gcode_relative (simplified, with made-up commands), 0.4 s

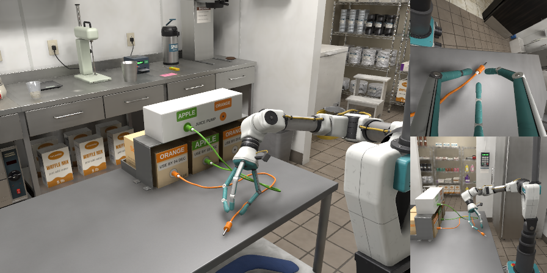R 414 153 45, -44 60 -67, 50 78 37, 37, tips 0 -25 199, 21 12 199, -22 13 199. Camera -355 718 667, 79 -48 -37, -52 -85 -1

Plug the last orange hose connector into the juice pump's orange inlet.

G91 G1 X-18.1 Y28.9 Z-16.4 A0.2 B0.1 C2.2 S36.5
